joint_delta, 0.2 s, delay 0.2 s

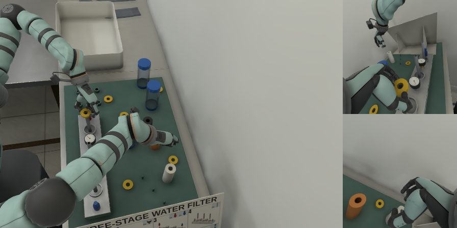R joints 141 36 -123 82 111 -56 108, 647 -23 186, 11 17 -98, 96 -26 6, 27, tips 13 12 92, 13 68 94, 5 37 61. L joints 104 98 -80 132 135 -50 31, 400 156 162, -28 -34 -90, -77 64 1, 21, tips 14 -16 91, 14 -61 92, 5 -38 55. Torso joints 170. Base. Camera 459 -421 985, 25 52 -81, 96 -25 14

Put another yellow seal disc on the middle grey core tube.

R427403477369500458667504t500496499i500502498m500500502 L503501502500503497502484t500497499i501504499m500500500 T499 B500500500
